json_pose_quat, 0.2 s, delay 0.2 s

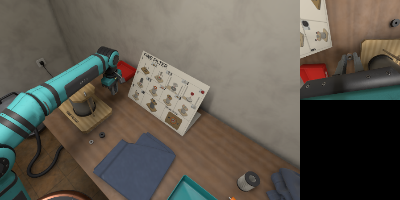R 747 68 947, 0 0 -100, -100 -3 0, 21. Base. Camera 281 -432 1654, 56 33 -76, 52 -85 1
{"arm": {"position": [0.747, 0.068, 0.947], "rotation": [0.000, 0.719, -0.695, -0.002], "gripper": 0.021}, "base": [0.000, 0.000, 0.000]}

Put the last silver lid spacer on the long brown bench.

{"arm": {"position": [0.748, 0.066, 0.841], "rotation": [0.000, 0.717, -0.697, 0.001], "gripper": 0.000}}
